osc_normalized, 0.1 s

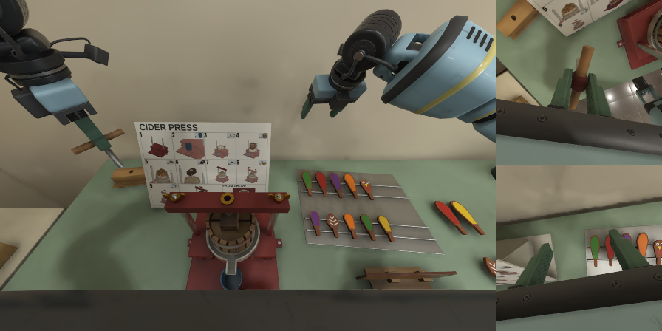R 617 -210 292, 41 3 -91, 7 -100 0, 80. L 439 305 335, 1 1 -100, -66 -75 -1, 21. Base. Head 0 48. Camera 173 0 552, 67 0 -74, 0 -100 0

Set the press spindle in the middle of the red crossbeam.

[0.000, 0.000, 0.000, 0.000, 0.000, 0.000, -0.46, -0.075, -0.106, 0.071, 0.004, 0.003, -0.121, 1.00, 0.000, 0.000, 0.000, 0.000, 0.000]
